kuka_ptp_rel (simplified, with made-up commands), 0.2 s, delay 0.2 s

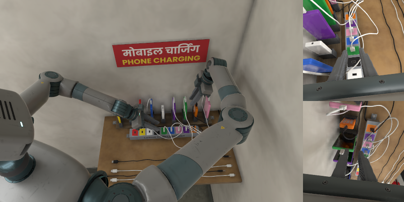R joints 83 33 -90 58 106 -79 -91, 751 -248 1071, -6 32 -95, -92 -38 -7, 26. L joints 72 21 -106 100 40 -35 38, 609 -98 954, 33 -59 -74, -90 -44 -4, 32. Torso joints 888. Base. Camera -13 -384 1962, 59 29 -76, 38 -92 -6

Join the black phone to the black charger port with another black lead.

R: PTP_REL {A1 2.04, A2 3.10, A3 -3.34, A4 10.16, A5 -7.35, A6 1.05, A7 8.12}
L: PTP_REL {A1 4.38, A2 -1.96, A3 -2.19, A4 2.35, A5 7.03, A6 -5.86, A7 0.06}
